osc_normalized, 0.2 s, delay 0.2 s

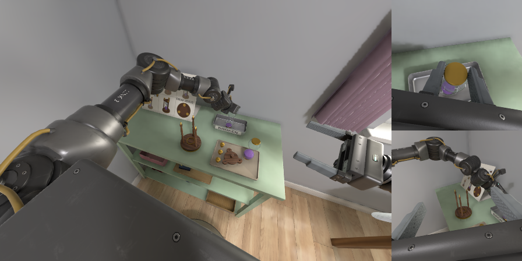R 426 -134 1184, 25 97 -7, 97 -24 8, 110. L 760 99 961, 73 -24 -64, -33 -95 -1, 39. Camera 120 34 1451, 59 29 -75, 44 -90 0

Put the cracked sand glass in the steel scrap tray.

[0.000, 0.000, 0.000, 0.000, 0.000, 0.000, -1.00, 0.000, 0.000, 0.000, 0.000, 0.000, 0.000, 0.01]
